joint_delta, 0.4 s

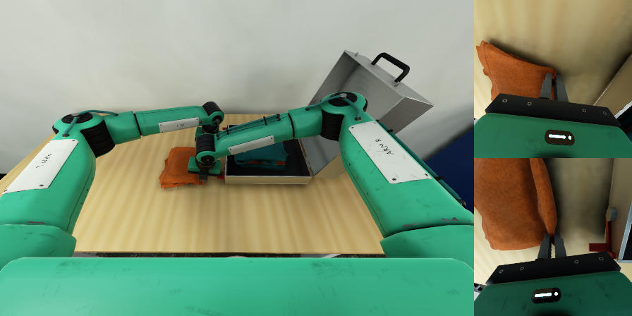R joints 89 4 -108 98 78 -60 98, 485 142 21, 10 24 -97, 2 -97 -24, 8. L joints 82 24 -97 82 -100 93 61, 634 146 19, -6 25 -97, 2 -97 -25, 7. Torso joints 591. Base. Head 0 50. Camera 132 1 577, 64 0 -77, 0 -100 0

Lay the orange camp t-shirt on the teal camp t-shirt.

R512488512495518478504498 L511519509521507503498497 B500500500
